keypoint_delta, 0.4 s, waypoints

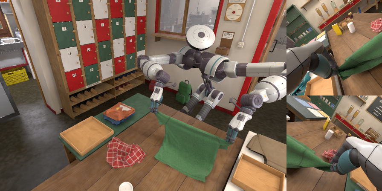R 96 670 930, -8 99 -14, -47 -16 -87, 0, tips 20 47 154, 29 63 155, 6 62 155. L 513 681 677, -9 99 -11, 64 15 75, 0, tips 21 -48 154, 30 -63 155, 6 -61 154. Base. Camera 902, 1 51 86, 100 -2 0

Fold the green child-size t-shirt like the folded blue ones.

R524538537505501506505503506t502523492i500485494m500494497 L522537535507500509501500502t502478492i499515494m500505497 B500500500
